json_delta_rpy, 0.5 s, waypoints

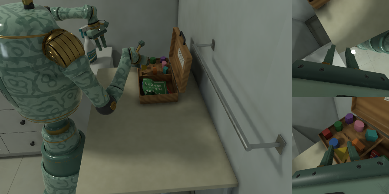R 548 -82 120, 74 32 -60, 40 -92 0, 38. L 438 160 174, 12 -20 -97, -98 -18 -8, 30. Base. Camera -271 -1016 805, 53 60 -60, 73 -68 -4

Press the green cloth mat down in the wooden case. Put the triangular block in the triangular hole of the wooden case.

{"right": {"position": {"x": 3.7, "y": 4.1, "z": -24.3}, "grip": 0.29}, "left": {"position": {"x": 0.0, "y": -0.1, "z": -0.1}}, "base": {"forward": 0.0, "left": -0.1, "turn_left": 0.0}}
